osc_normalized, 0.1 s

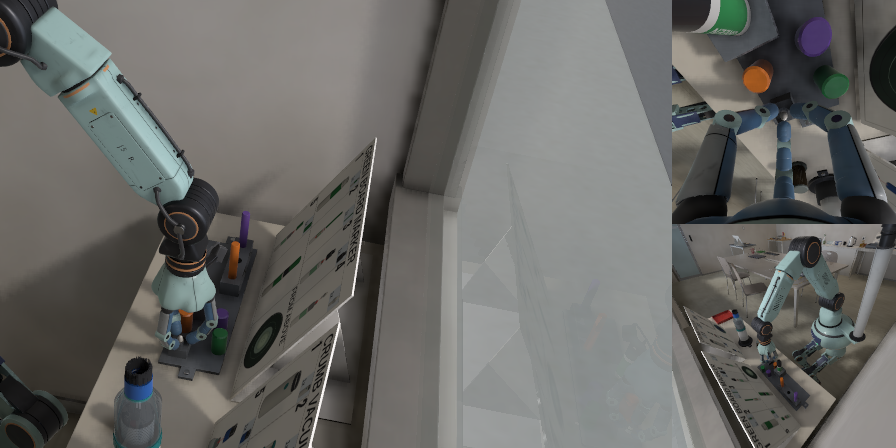R 435 143 43, -1 0 -100, 87 -49 0, 17, tips 0 -16 146, 14 8 146, -14 8 147. Camera 997 -640 1036, -31 73 -61, 86 49 15

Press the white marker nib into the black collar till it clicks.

[0.000, 0.000, 0.000, 0.000, 0.000, 0.000, 0.87, 0.000, 0.013, -0.006, -0.015, -0.005, -0.006, 0.017, -0.013, -0.005]
